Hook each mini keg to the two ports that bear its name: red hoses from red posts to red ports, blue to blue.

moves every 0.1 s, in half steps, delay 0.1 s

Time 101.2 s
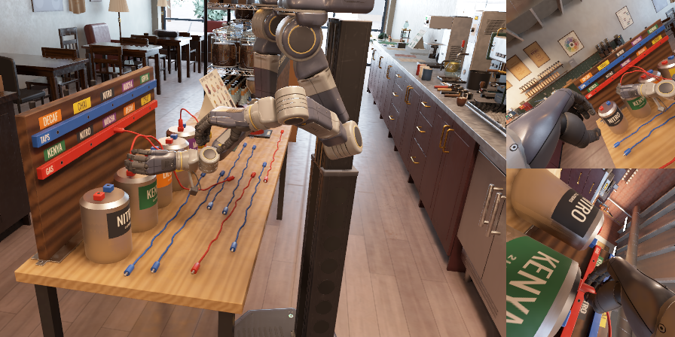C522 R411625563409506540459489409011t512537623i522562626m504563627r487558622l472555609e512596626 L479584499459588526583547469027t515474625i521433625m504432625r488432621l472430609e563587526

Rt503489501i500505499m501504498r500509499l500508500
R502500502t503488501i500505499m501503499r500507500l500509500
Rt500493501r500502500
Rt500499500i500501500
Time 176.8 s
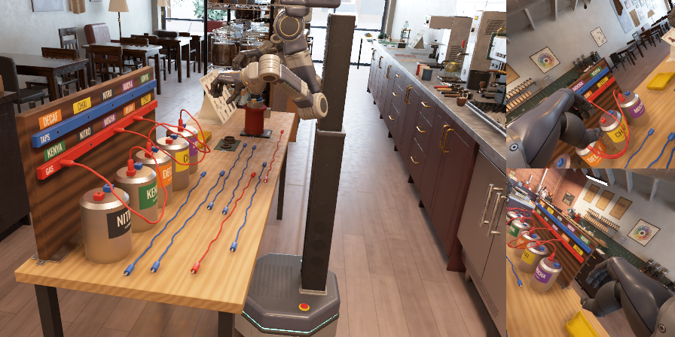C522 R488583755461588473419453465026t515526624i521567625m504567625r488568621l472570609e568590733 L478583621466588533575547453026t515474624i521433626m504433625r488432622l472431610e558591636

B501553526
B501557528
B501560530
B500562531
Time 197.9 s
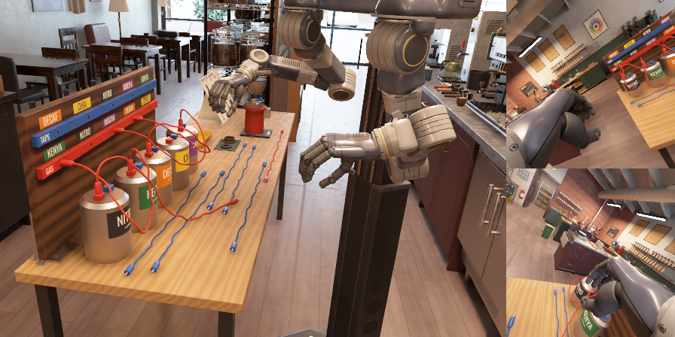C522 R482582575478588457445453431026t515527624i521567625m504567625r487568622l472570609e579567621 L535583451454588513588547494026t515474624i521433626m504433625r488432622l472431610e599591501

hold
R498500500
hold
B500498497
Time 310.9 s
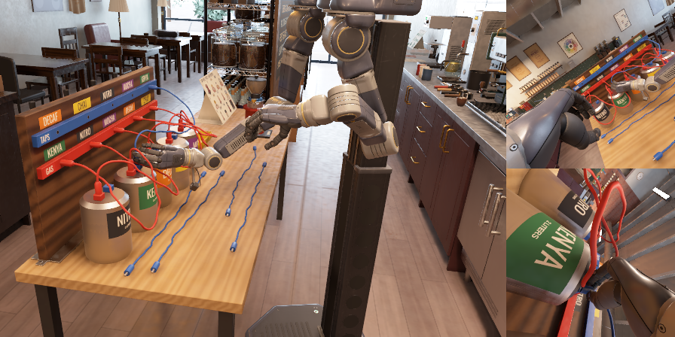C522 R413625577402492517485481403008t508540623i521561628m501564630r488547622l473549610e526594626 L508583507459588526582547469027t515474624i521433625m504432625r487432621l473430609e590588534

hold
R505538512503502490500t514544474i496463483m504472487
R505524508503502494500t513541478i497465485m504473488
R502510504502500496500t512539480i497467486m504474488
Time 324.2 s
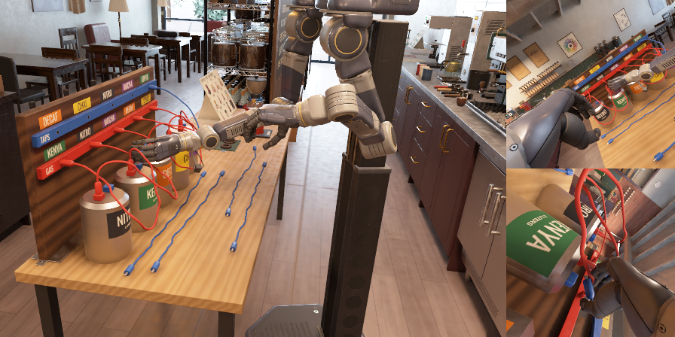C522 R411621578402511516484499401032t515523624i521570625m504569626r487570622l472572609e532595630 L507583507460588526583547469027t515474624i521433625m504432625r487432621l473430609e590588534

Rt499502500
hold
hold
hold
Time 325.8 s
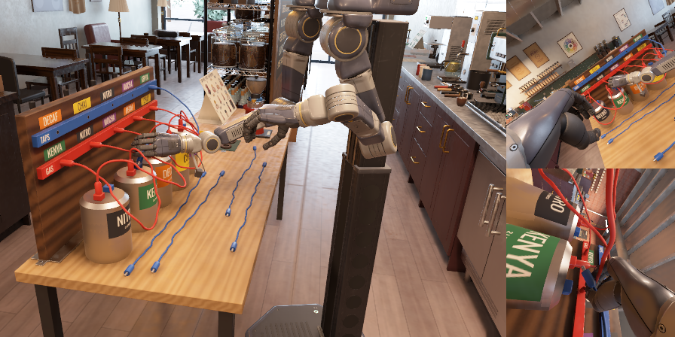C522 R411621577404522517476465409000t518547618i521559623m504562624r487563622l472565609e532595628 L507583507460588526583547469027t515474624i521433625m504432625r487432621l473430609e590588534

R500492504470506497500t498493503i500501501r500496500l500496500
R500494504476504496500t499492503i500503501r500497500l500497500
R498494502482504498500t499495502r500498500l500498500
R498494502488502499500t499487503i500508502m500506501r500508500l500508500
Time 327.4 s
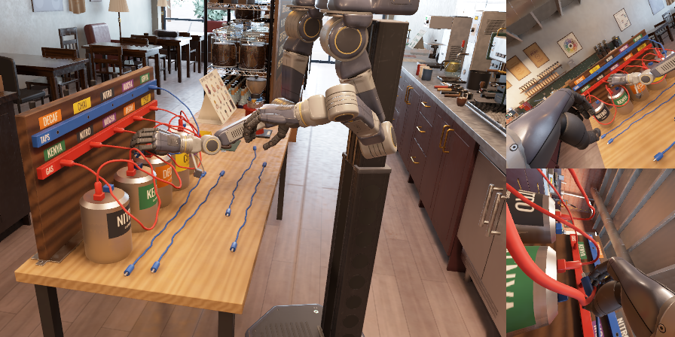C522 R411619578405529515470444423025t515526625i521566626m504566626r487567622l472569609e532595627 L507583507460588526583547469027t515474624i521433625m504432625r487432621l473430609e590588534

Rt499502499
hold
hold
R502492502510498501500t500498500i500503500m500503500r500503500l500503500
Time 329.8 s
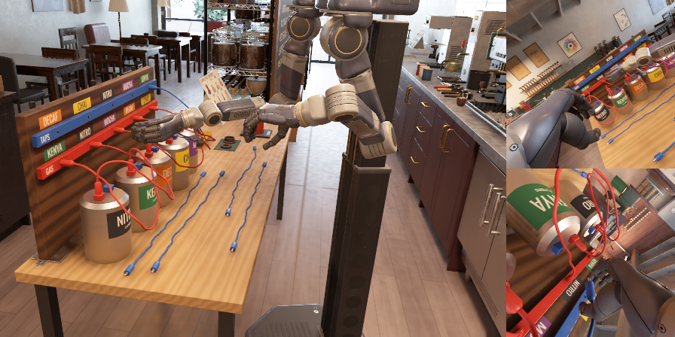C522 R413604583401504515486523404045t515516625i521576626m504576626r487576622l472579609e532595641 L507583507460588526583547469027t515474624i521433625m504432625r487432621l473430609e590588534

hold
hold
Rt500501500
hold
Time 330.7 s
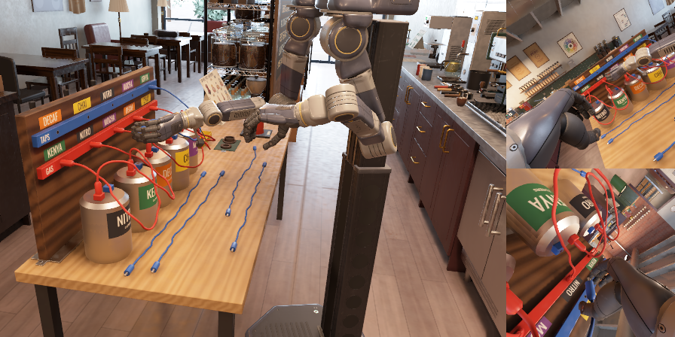C522 R413604583401505516485520403044t515517625i521577626m504576626r487576622l472579609e532595640 L507583507460588526583547469027t515474624i521433625m504432625r487432621l473430609e590588534

R506488495470508497500
R504488498470508497500t500501499
R504490500470508497500
R502490502474508496500
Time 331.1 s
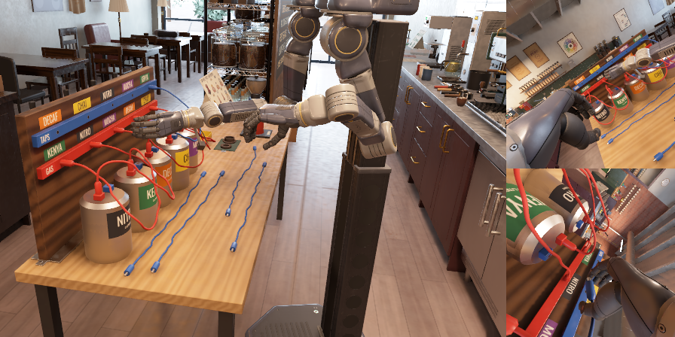C522 R413602582403512520480500402044t515517624i521576625m504576626r487576622l472579609e535595635 L507583507460588526583547469027t515474624i521433625m504432625r487432621l473430609e590588534

R504492502478508498500
R502492504480506498500t499500500
R502494502480506498500i500499501
R502492504478508498500i500500501
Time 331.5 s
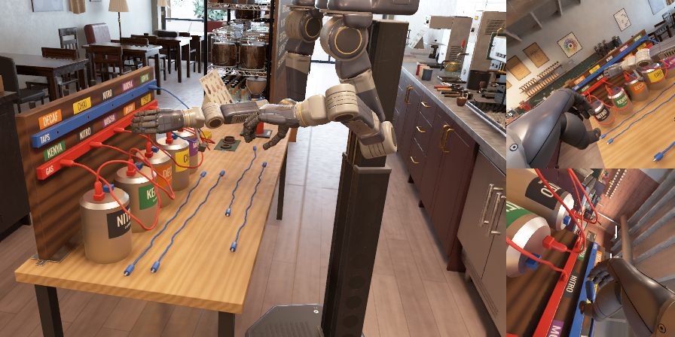C522 R413601582404517522475485404043t515518624i521576625m504576626r487576622l472579609e539596629 L507583507460588526583547469027t515474624i521433625m504432625r487432621l473430609e590588534

R504492502476508496500t500500501
R502490504472508497500
R502490504470510497500t500500501
R503492506469510495500
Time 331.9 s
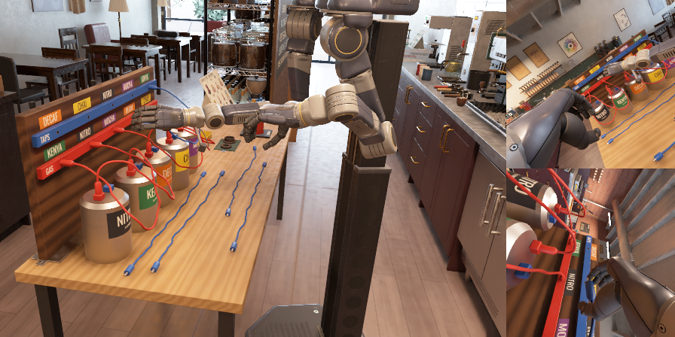C522 R414600582406525523469465412044t515517625i521577626m504576626r487576622l472579609e542595621 L507583507460588526583547469027t515474624i521433625m504432625r487432621l473430609e590588534

R503490506467510495500
R503490506467510495500
R505492506467510495500
R503492508468510497500
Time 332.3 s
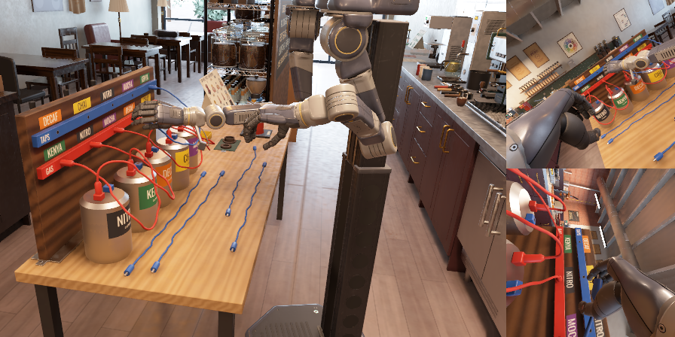C522 R414598583409535523461446425044t515517625i521576626m504576626r487576622l472579609e545593613 L507583507460588526583547469027t515474624i521433625m504432625r487432621l473430609e590588534

R503492508470510497500t500500499
R503492508469510495500
R505492508467510495500
R505492508468508497500
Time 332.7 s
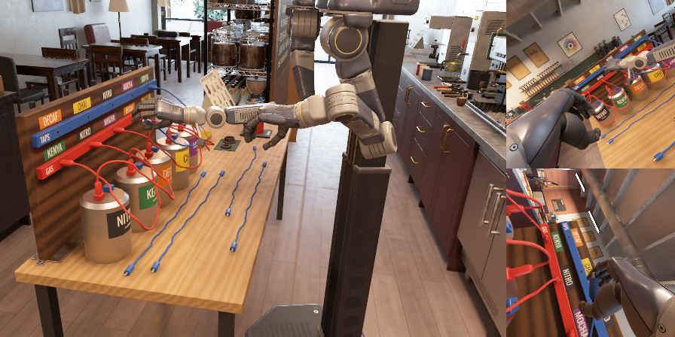C522 R414597584412543520454431444044t515517624i521576626m504576626r487576622l472579609e547591606 L507583507460588526583547469027t515474624i521433625m504432625r487432621l473430609e590588534

R503492508470508497500
R503494510476508496500
R503496506480506498500
R502496504
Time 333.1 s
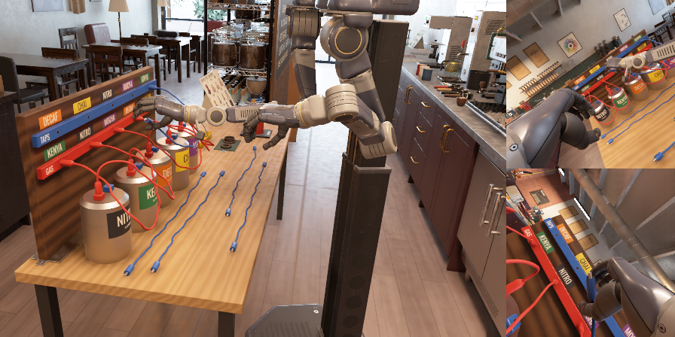C522 R415596585414550515449422464044t515517624i521576626m504576626r487576622l472579609e548589601 L507583507460588526583547469027t515474624i521433625m504432625r487432621l473430609e590588534

hold
R502498502500500500500
hold
hold
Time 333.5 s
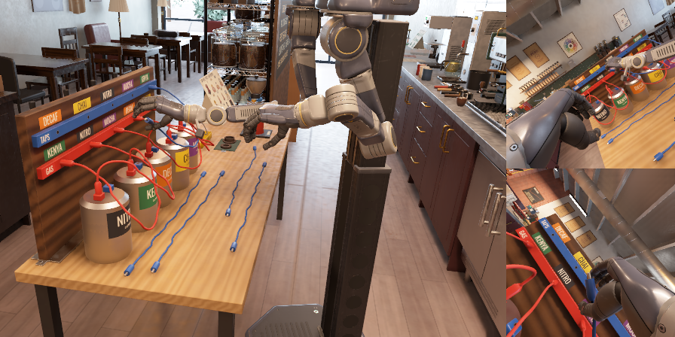C522 R415596585415550514448421468044t515517624i521576626m504576626r487576622l472579609e548588599 L507583507460588526583547469027t515474624i521433625m504432625r487432621l473430609e590588534

hold
R502498504
hold
hold
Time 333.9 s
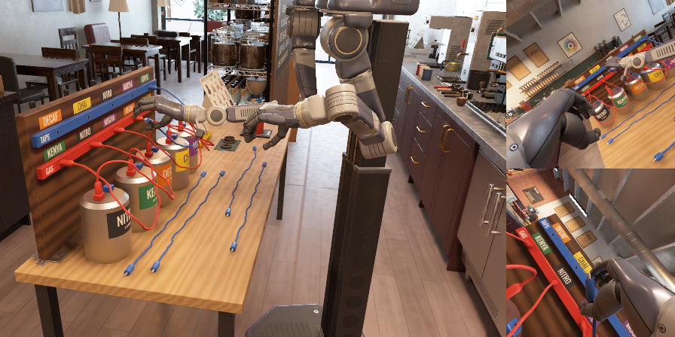C522 R415596585415551514448421468044t515517624i521576626m504576626r487576622l472579609e548588599 L507583507460588526583547469027t515474624i521433625m504432625r487432621l473430609e590588534

hold
R504500504
Rt500505501i500494500m500494500r500494500l500496500
R502498502
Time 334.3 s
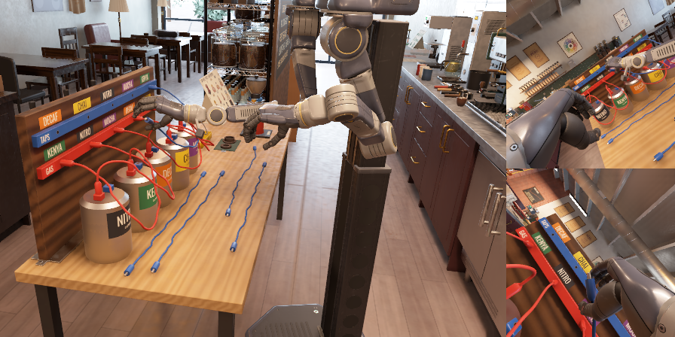C522 R415596586415551514448421468044t515517624i521576626m504576626r487576622l472579609e548588600 L507583507460588526583547469027t515474624i521433625m504432625r487432621l473430609e590588534

Rt500505500i500494500m500494500r500494500l500496500
Rt500506500i500494500m500494500r500494500l500496500
Rt500506500i500494500m500494500r500494500l500496500
Ri500493500m500494500r500494500l500495500
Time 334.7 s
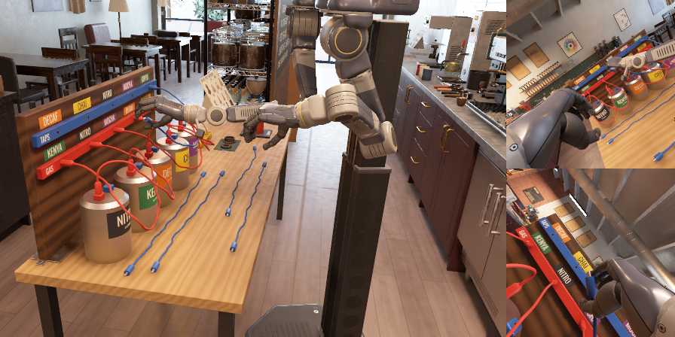C522 R415596586415551514448421468031t515523625i521569626m504568626r487569622l472574609e548588600 L507583507460588526583547469027t515474624i521433625m504432625r487432621l473430609e590588534

Rt500506500i500493500m500494500r500494500l500495500
Rt500506500i500493500m500494500r500494500l500494500
Rt499506499i500493499m500494499r500494499l500494500
Rt499506499i500493499m500494499r500494499l500494500
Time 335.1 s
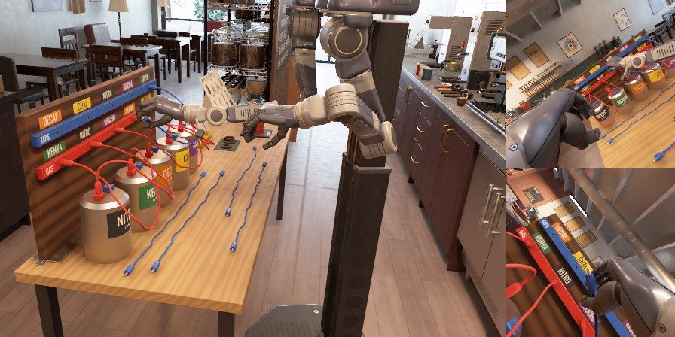C522 R415596586415551514448421468016t516530625i521560626m504561626r487561622l472567610e548588600 L507583507460588526583547469027t515474624i521433625m504432625r487432621l473430609e590588534

Rt500506500i500494500m500494500r500494500l501494500
Rt500504500i500495500r500495500l501494500
Rt500505500i500495500m500495500r500495500l500494500
Rt500506500i500494499m500494500r500494500l500494500
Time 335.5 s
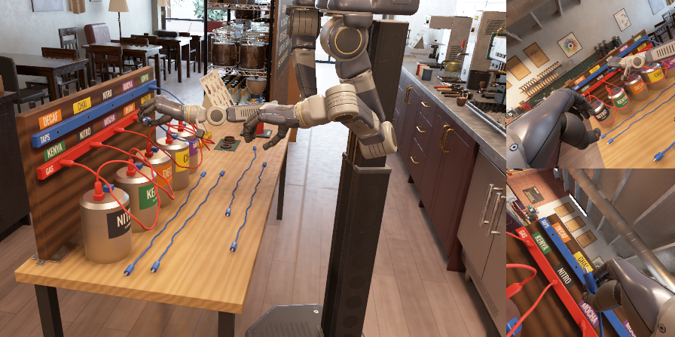C522 R415596586415551514448421468003t515536625i521553626m504553626r487554622l473560610e548588600 L507583507460588526583547469027t515474624i521433625m504432625r487432621l473430609e590588534

Ri500499500m500494500r500495500l500494500
Rt500505500l500494500
Rt501514495i499491497m500497498l500495499
Rt503525489i498484493m501494496
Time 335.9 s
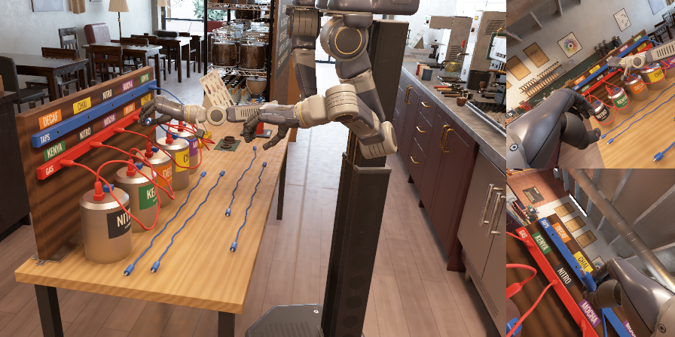C522 R415596586415551514448421468000t515538625i521552626m504547626r487548622l472552610e548588600 L507583507460588526583547469027t515474624i521433625m504432625r487432621l473430609e590588534

Rt504532484i497480490m501492495
Rt504529486i497481491
hold
hold
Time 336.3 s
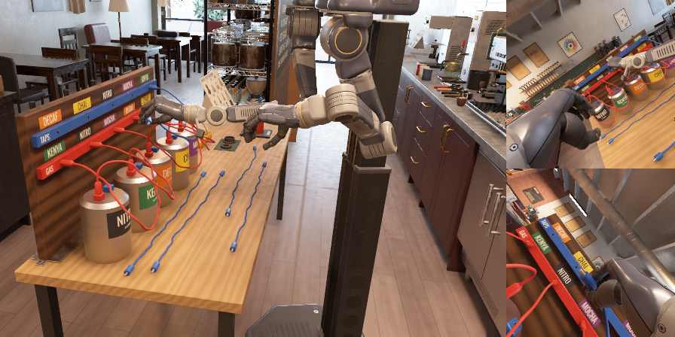C522 R415596586415551514448421468000t514544623i522549625m503546625r487547622l472549609e548588600 L507583507460588526583547469027t515474624i521433625m504432625r487432621l473430609e590588534

hold
R512502505512492503500
R523504508525482506500
R525506510529478507500
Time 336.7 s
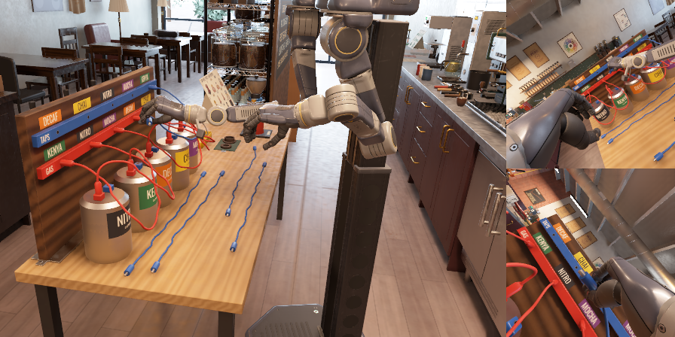C522 R415596586415550514448421467000t514544623i522550626m503546625r487547622l472549609e549589603 L507583507460588526583547469027t515474624i521433625m504432625r487432621l473430609e590588534

R523506508529478507500
R523508508529478507500
R523506508527478508500
R517500507521484506500
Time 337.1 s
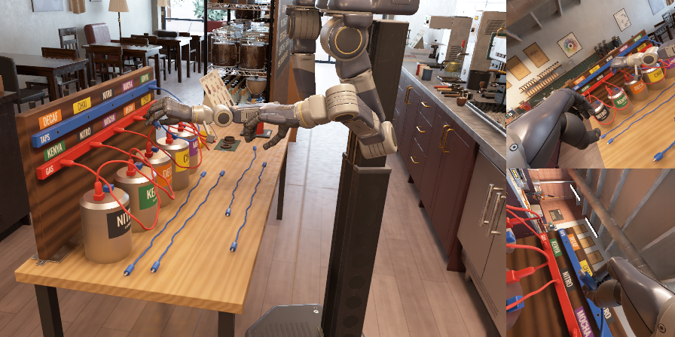C522 R420598587410542509462430439000t514544623i522550626m503546625r487547622l472549609e550595624 L507583508460588526583547469027t515474624i521433625m504432625r487432621l473430609e590588534

R516502505514490503500
R518506504510490501500e495498557 Le500500500
R519506506510492501500e497484551
R519502506512490501500e496484545
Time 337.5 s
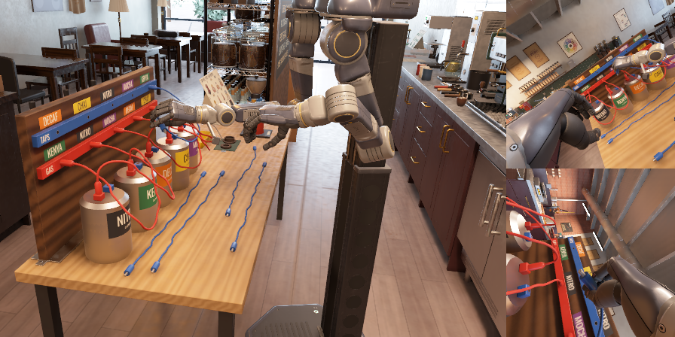C522 R424599588408538504471438427000t514544623i522550626m503546624r487547622l472549609e548597639 L507583508460588526583547469027t515474624i521433625m504432625r487432621l473430609e589590534

R527508508518484500500e492490565
R535508511522480500500
R549510512518480496500
R560514517511486489500
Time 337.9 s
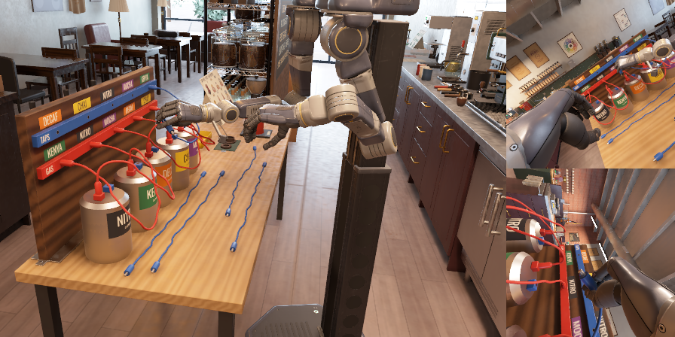C522 R429600589407538499480448417000t514544623i522550626m503546624r487547622l472549609e546593654 L507583507460588526583547469027t515474624i521433625m504432625r487432621l473430609e590588534

R572518520502492480500
R580522519495498472500
R572530522491504469500
R558538521489510467500
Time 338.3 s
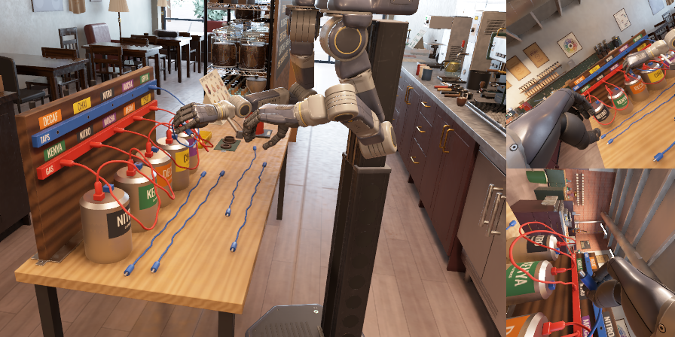C522 R445605593414550494479453414000t514544623i522550626m503546624r487547622l472549609e554587667 L507583508460588526583547469027t515474624i521433625m504432625r487432621l473430609e590588534

R542542520487516469500
R530546521487518471500
R522548520487520471500
R520552520487520471500
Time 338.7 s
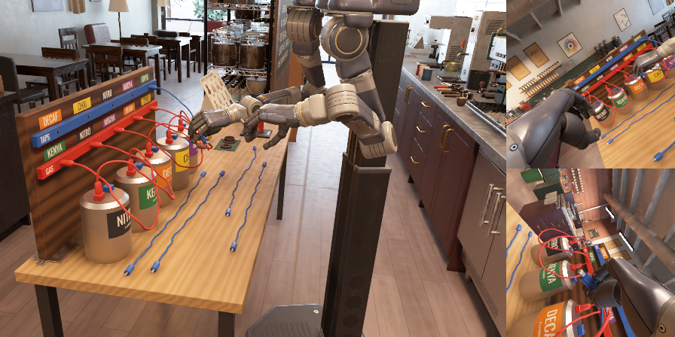C522 R455615598428569496459453422000t514544623i522550626m503546624r487547622l472549609e566585664 L507583508460588526583547469027t515474624i521433625m504432625r487432621l473430609e590588534

R520550520487522473500
R520550522488522475500
R520550522488522475500
R520552520487522473500
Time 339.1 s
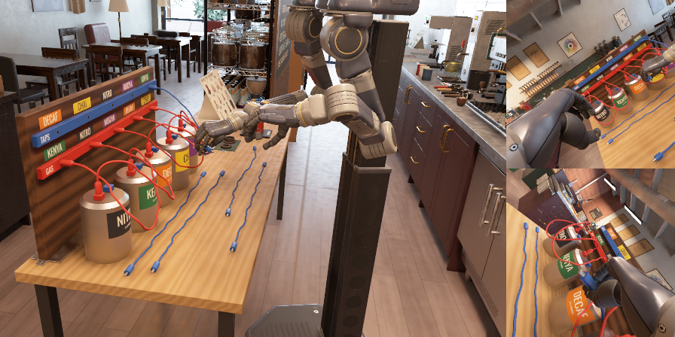C522 R460626602441581499440456434000t514544623i522550626m503546624r487547622l472549609e573586656 L507583508460588526583547469027t515474624i521433625m504432625r487432621l473430609e590588534

R518550520488524475500
R518552522488524475500
R518552522488524475500
R518552522490524475500
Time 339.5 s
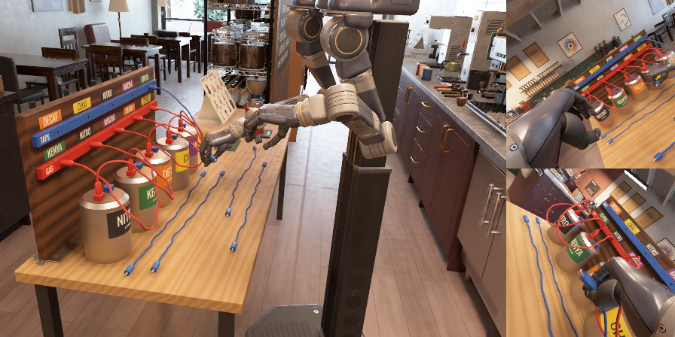C522 R465638606458591500421464450000t514544623i522550626m503546625r487547622l472549609e577587648 L507583508460588526583547469027t515474624i521433625m504432625r487432621l473430609e590588534

R518552522490526477500
R516552519488526477500
R514554517488524477500
R509558515488524477500
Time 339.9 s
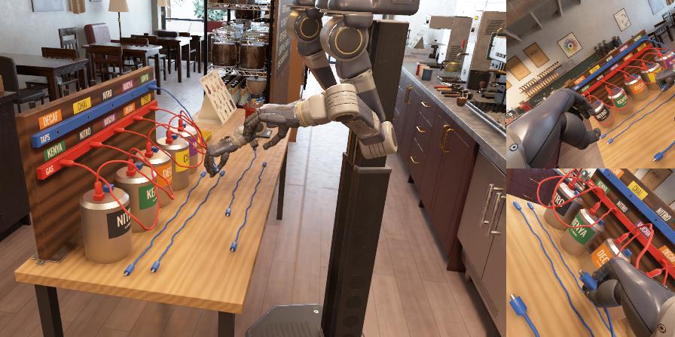C522 R469652611478597497406478473000t514544623i522550626m503546625r487547622l472549609e577588641 L507583508460588526583547469027t515474624i521433625m504432625r487432621l473430609e590588534

R507564511490522479500
R505570508492518483500
R503566506495510490500
R502554504
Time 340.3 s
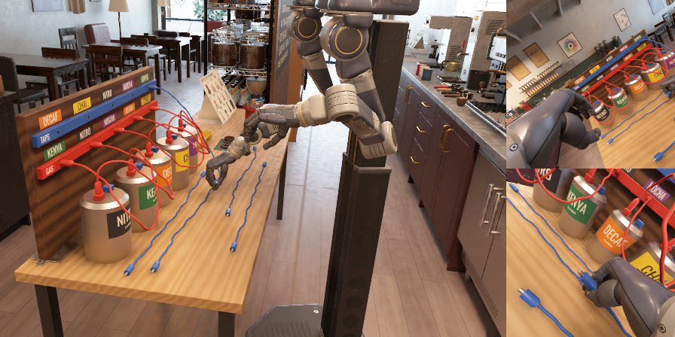C522 R472667614493599491401492490000t514544623i522550626m503546625r487547622l472549609e572590636 L507583508460588526583547469027t515474624i521433625m504432625r487432621l473430609e590588534

R502540502
R502528500
R502518500
R500512500
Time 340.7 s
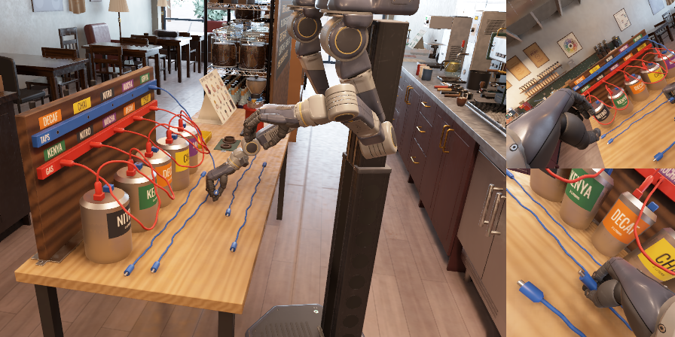C522 R472676614494599491401493491000t514544623i522550626m503546625r487547622l472549609e568592636 L507583508460588526583547469027t515474624i521433625m504432625r487432621l473430609e590588534

hold
hold
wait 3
R502500500
hold
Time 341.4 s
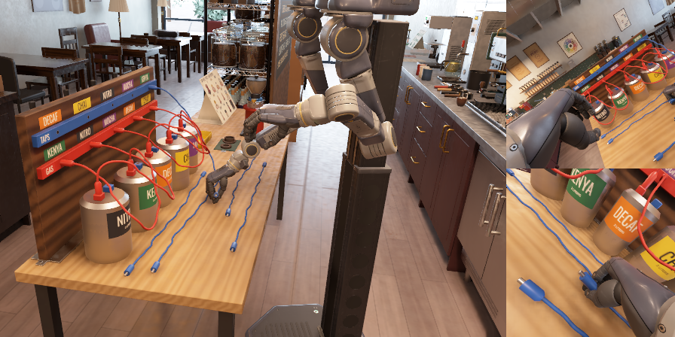C522 R472678614494599491401493491000t514544623i522550626m503546625r487547622l472549609e567592636 L507583508460588526583547469027t515474624i521433625m504432625r487432621l473430609e590588534

hold
Rt505526487i497482491m502494496
Rt504517492i498489495m501499498r500504501l499504501
Rt502498498i499504499m500510500r500512501l498511501
R500500500t501483501i499511499m500519501r500516500l499517501
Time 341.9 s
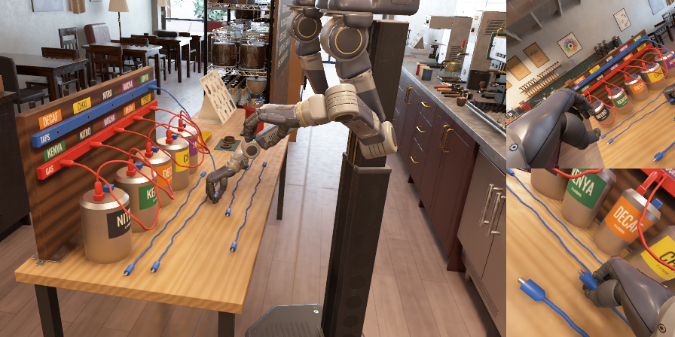C522 R472678614494599491401493491000t514545623i522551626m504548625r487550622l472551609e567592636 L507583508460588526583547469027t515474624i521433625m504432625r487432621l473430609e590588534

Rt500480502i499518501m500516501r500517500l501516500
Rt500484502i500514501m500513501r500511499l502509499
Rl501506499
Rm500503500
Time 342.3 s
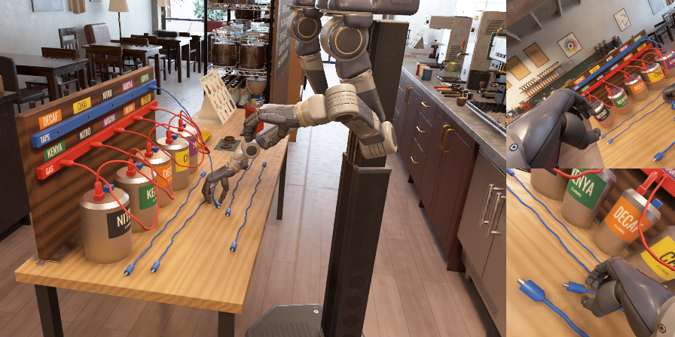C522 R472678614494599491401493491025t515527624i521567626m504567625r487568622l472568609e567592636 L507583507460588526583547469027t515474624i521433625m504432625r487432621l473430609e590588534

Rl500502500
Rt500498501
hold
hold
Rt500498500
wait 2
R504496496500490500500t500502500i500497500m500496500r500497500l500497500
R505490489500480500500t501506499i499495499m500498499
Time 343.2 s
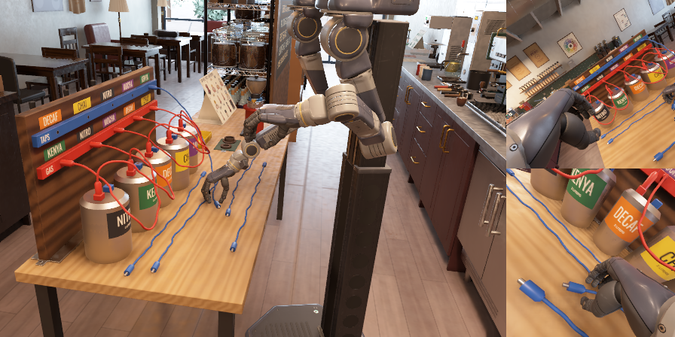C522 R472678614494599491401493491028t515526624i521568626m504568625r487569621l472571609e567592636 L507583507460588526583547469027t515474624i521433625m504432625r487432621l473430609e590588534

R505486486500478500500t502518495i499490497m500496498l500497500
R505486486500478500500t502526491i499486496m500494498
R505488486498478502500t499499500i500501500m500500501
R503488486498478502500t499493503i500503501m500500501
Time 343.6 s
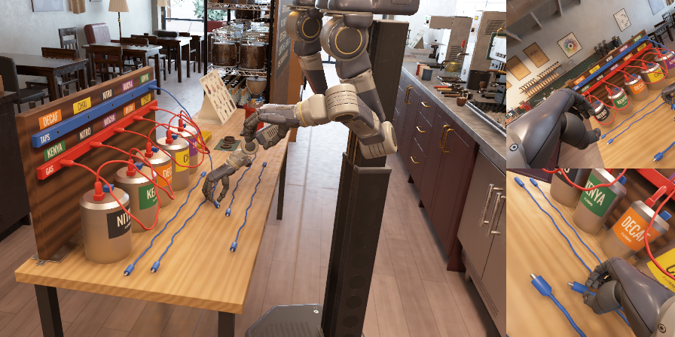C522 R473676611496599490403494475004t516542620i520558623m504564624r487566621l472568609e567592641 L507583508460588526583547469027t515474624i521433625m504432625r487432621l473430609e590588534

R503492492500486500500t499484505i501508502m500502501
hold
hold
hold
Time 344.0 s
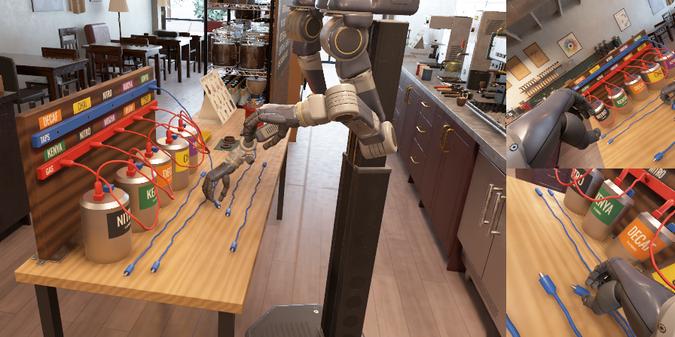C522 R473674609496599489407493465017t515532624i521563625m504564625r487566621l472567609e566592645 L507583508460588526583547469027t515474624i521433625m504432625r487432621l473430609e590588534

R500504502
R500508502
R500512500
R500518500
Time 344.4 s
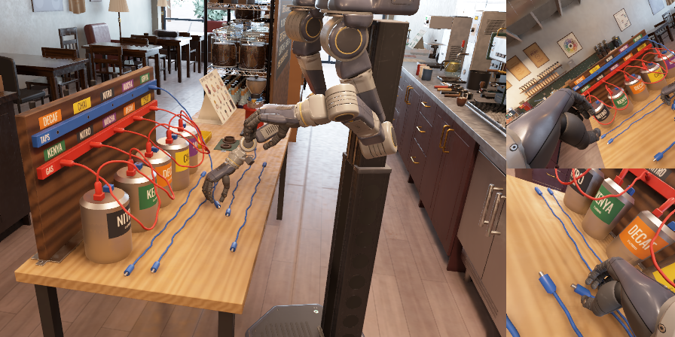C522 R473675609497599489406493465021t515529624i521565625m504564625r487566621l472567609e565592644 L507583508460588526583547469027t515474624i521433625m504432625r487432621l473430609e590588534

R500518500
R502514500
R502508502
Rt500506500i500496500m500496500r500496500l500495500
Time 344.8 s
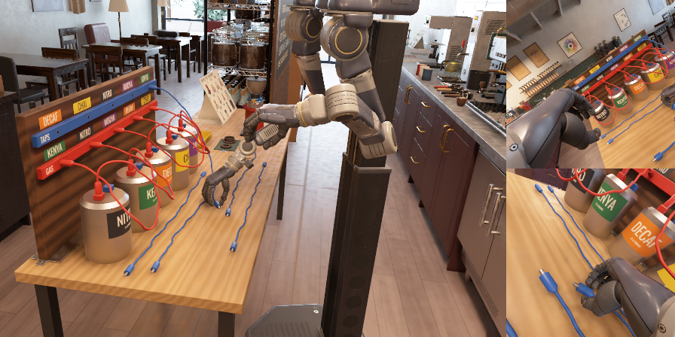C522 R473678609496599489406493465022t515528624i521565625m504564625r487566621l472567609e564592644 L507583508460588526583547469027t515474624i521433625m504432625r487432621l473430609e590588534

Rt500505500
Ri500496500m500496500r500496500l500495500
Rt500506500i500496500m500496500r500496500l500495500
Ri499500500m500496500r500496500l500495500
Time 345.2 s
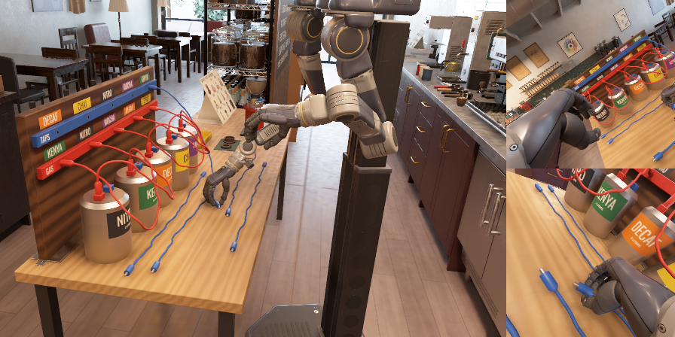C522 R473678609497599489406493465016t516530625i521561625m504560625r487562621l472562609e564592644 L508583507460588526583547469027t515474624i521433625m504432625r487432621l473430609e590588534

Rt499501499i500501500m500495500r500495500l500495500
Rt500508498i500496499m500499500r500495500
Rt501520494i500490497m500497498
Rt502530489i499485495m501495497
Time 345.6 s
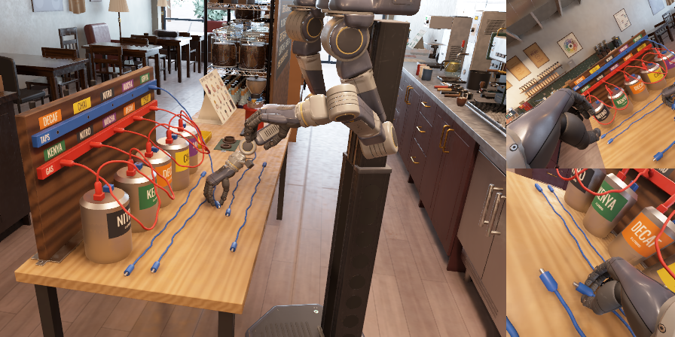C522 R473678609497599489406493465015t516529625i521561625m504558626r487556621l472557609e564592644 L508583507460588526583547469027t515474624i521433625m504432625r487432621l473430609e590588534

Rt503532487i499485494m501493496
Ri499484494r501498500l500499500
hold
Rm500492497
Rt503530487
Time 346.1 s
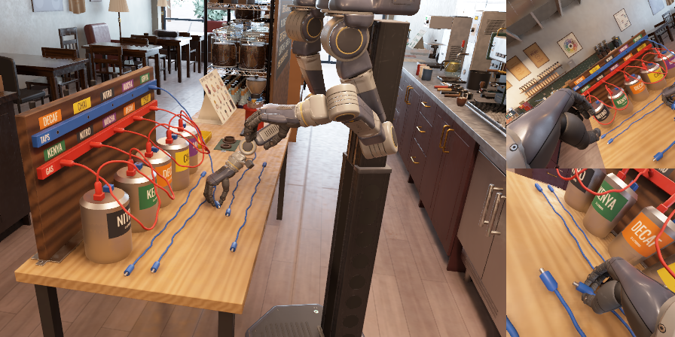C522 R473678609497599489406493465011t516533624i522560625m504558625r487555622l472556609e564592644 L508583508460588526583547469027t515474624i521433625m504432625r487432621l473430609e590588534

hold
R500498500
R500482500
R497456506
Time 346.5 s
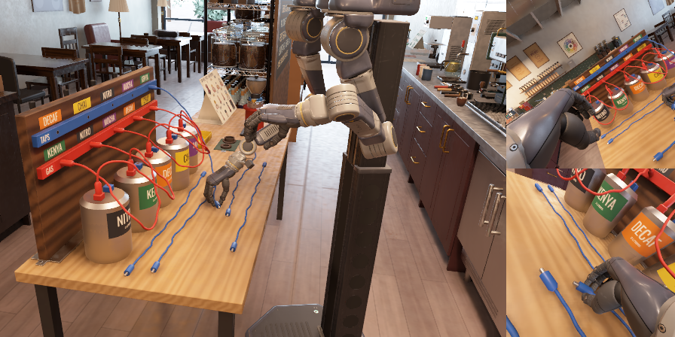C522 R473678609497599489406493465011t516534624i522560626m504558625r488555622l472555609e564592644 L508583508460588526583547469027t515474624i521433625m504432625r487432621l473430609e590588534

R494432523
R490422523507496505500
R491428509517490512500
R492436497524486516500
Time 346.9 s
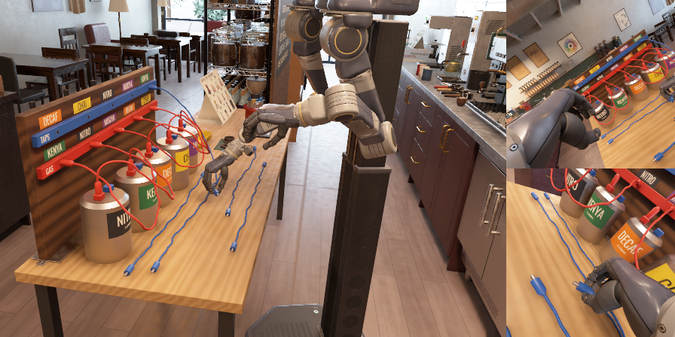C522 R471665612495599491407492464011t516534624i522560626m504558626r488555622l472555609e568591645 L507583508460588526583547469027t515474624i521433625m504432625r487432621l473430609e590588534

R493442487524486518500
R492446483526486520500
R494450480526486518500
R494448478524488518500
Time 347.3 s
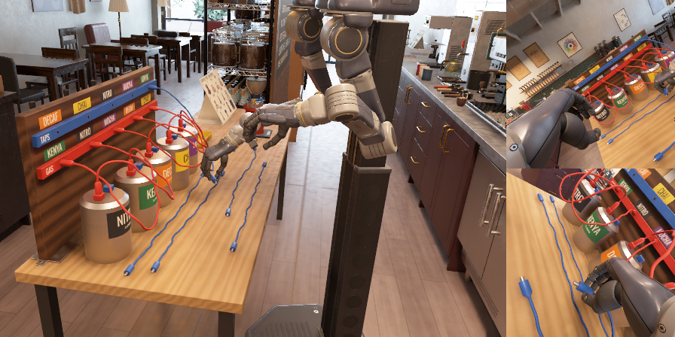C522 R469652611481598509413488453011t516534624i522560626m504558626r488555622l472555609e572589645 L507583508460588526583547469027t515474624i521433625m504432625r487432621l473430609e590588534

R494444478524490518500
R494434476526492516500
R491424473526496516500
R487416467526496516500
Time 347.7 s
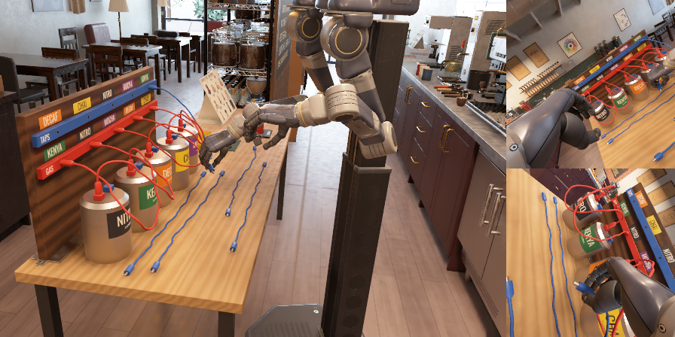C522 R467638606468591525419487443011t516534624i522560626m504558626r488555622l472555609e573589643 L507583508460588526583547469027t515474624i521433625m504432625r487432621l473430609e590588534

R483410463528492518500
R485414465528488518500
R487424469526484516500
R487436473525478514500
